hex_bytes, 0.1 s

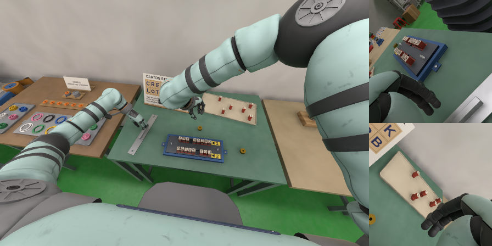R 55 408 343, 23 97 -12, 61 -4 79, 26, tips 13 21 104, 20 59 105, 5 59 105. L -245 568 391, 0 100 0, -94 0 33, 23, tips 13 -21 104, 20 -56 105, 5 -57 105. Base. Head 8 52. Camera 631, 0 81 59, 100 0 0

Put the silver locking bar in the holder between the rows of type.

800800800800800800ACC8008008008008008008008008007FE7FD80D800800800B317F47EF7FC8007F28098007F27FD800800800800800
